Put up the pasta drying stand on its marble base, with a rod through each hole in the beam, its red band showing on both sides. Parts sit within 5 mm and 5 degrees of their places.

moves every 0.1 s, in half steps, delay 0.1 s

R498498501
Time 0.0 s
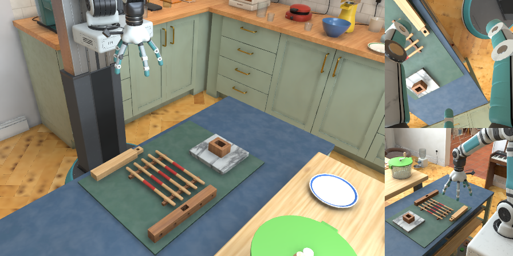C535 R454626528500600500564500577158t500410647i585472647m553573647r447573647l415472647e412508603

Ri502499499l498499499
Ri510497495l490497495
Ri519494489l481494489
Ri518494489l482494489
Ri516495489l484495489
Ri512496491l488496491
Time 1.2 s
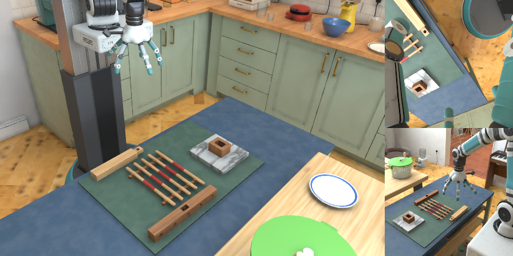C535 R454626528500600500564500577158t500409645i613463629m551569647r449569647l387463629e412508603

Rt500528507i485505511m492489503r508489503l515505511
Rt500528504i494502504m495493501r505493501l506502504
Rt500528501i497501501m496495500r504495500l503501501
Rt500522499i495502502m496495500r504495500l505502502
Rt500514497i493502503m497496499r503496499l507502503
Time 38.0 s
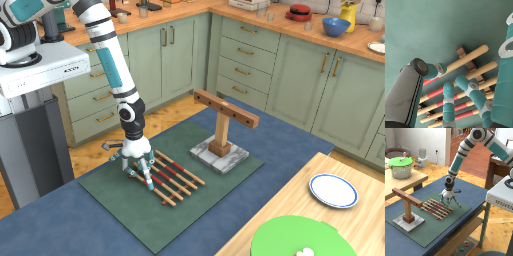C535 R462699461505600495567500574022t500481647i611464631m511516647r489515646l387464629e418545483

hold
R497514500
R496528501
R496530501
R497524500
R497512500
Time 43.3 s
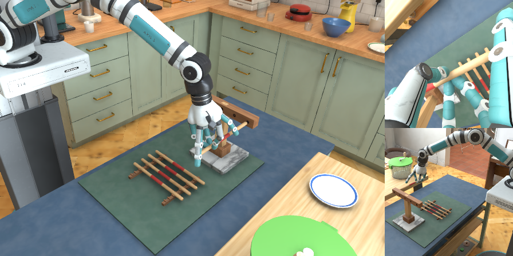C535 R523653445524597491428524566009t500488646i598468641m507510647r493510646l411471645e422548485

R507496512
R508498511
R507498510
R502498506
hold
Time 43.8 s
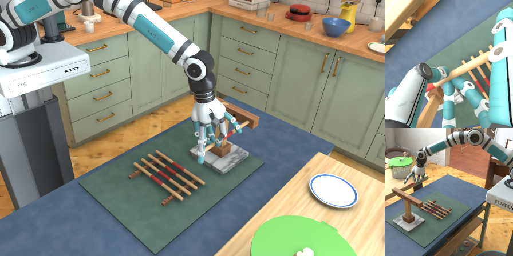C535 R525653447524597490429525566009t500488646i598468641m507510647r493510646l411471645e423549487

Rm495487492r504487493
R497496500500500500500
hold
Rl493498496
Rl492497495
Rl491497495
Rl491497494
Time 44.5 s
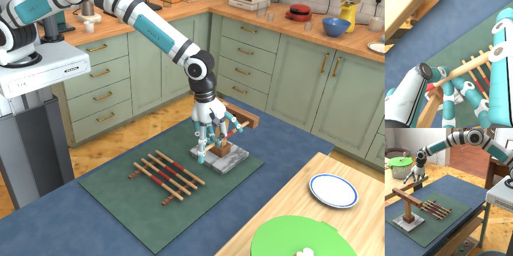C535 R525653448524597490429524566009t500488646i598468641m507510646r493510646l406469642e423549487

Rl492498494
Rl493498495
Rl493498494
Rl493498494
hold
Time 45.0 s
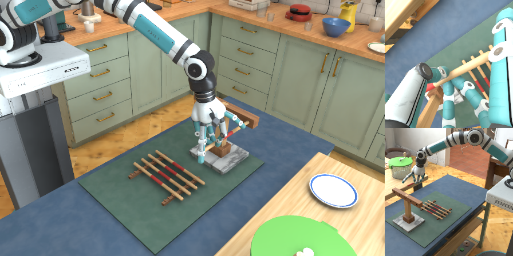C535 R525653448524597490429524566009t500488646i598468641m507510646r493510646l395466635e423549487

hold
R507496512
R519496526
R529498536
R534500539501500502500
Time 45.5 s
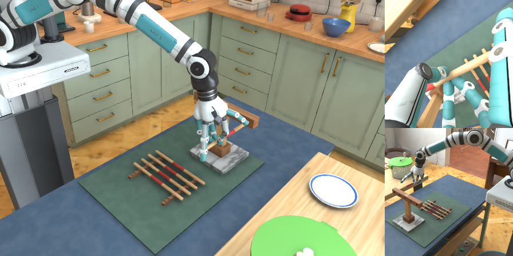C535 R528652450524597490429524566009t500488646i598468641m507510646r493510646l390464631e424550488

R538498544
R539498546
R540496547
R540498547
R539498546
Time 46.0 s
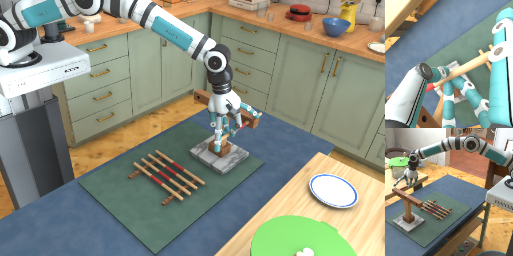C535 R538653461523597490429523566009t500488646i598468641m507510646r493510646l390464631e431559493

R536498541
R524498529
R514498519
R504496509
hold
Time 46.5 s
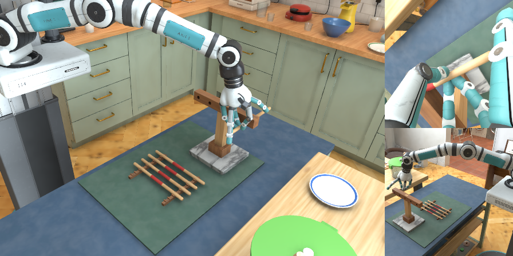C535 R548653472523597490429523566009t500488646i598468641m507510646r493510646l390465631e436569498

R497496500
hold
hold
Rt500512493m496490494r503490495
Rt500504498i501500500m499497499r501497499
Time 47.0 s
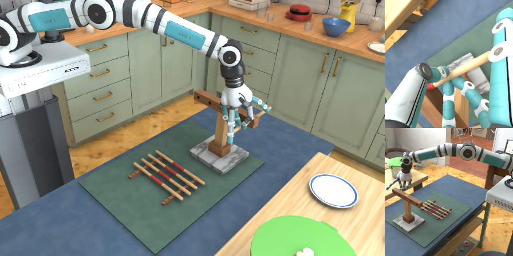C535 R549653473523597490429523566009t500488646i598468641m507510646r493510646l390465631e436569498

Rt500499500m500501500r500501500l501500500
Rl501500500
Rt500500499m501501499r499501499l499500500
Rt500500499i499500501
Rt500498500i500500501m502502500r498502500
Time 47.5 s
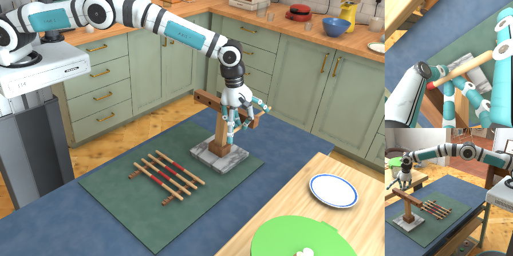C535 R549653473523597490429524566013t500486647i598468641m508512647r492512647l392465631e436569498

Rt500495500i505498497m504504500r496504500l499500499
Ri507498494m503503500r497503500l499499499
Rt500498500i511496491l498499499
Ri509497493l499499500
Ri508497493l499500500
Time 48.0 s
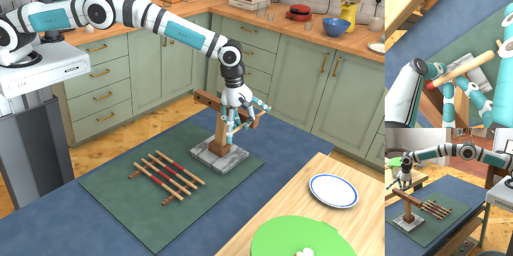C535 R549653473523597490429524566022t500481646i606465635m511515646r489515646l387463629e436569498

R496494501
R491480502
R484466505502504499500i504499497
R460468507504520499500
R437482510507536502500i503499497
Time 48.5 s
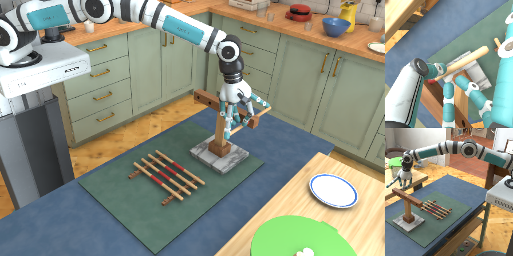C535 R546648473523597491431523569022t500481646i611464631m511515646r489515646l387464629e434565498

R417502510510544503500i501500499
R404522509510546503500
R395536506510546503500
R389546505510548503500
R385552503510548503500
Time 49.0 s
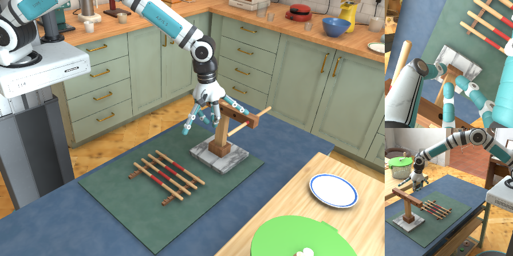C535 R525652475518598490462516591022t500481646i613463629m511515646r489515646l387464629e424544500

R386556501510548503500
R389560495508550504500
R393564490508552504500
R395568486510554503500
R398570484508554501500
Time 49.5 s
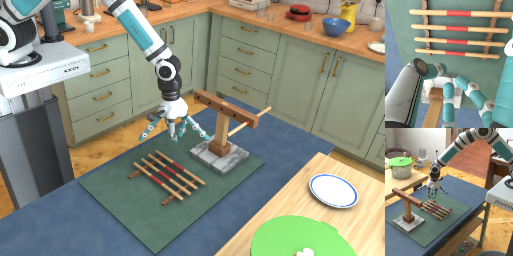C535 R491671474511599492514507599022t500481646i613464629m511515646r489515646l387464629e416535498

R406574481507554502500
R419578478507554502500
R437574480507548502500
R456564485504540502500
R476548491501526502500
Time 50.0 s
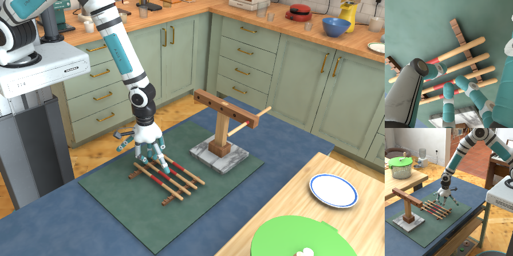C535 R470692469506600495559501581022t500481646i613464629m511515646r489515646l387464629e418540490

R488532497501514502500
R494516499501508502500
R497504500500502500500
hold
hold
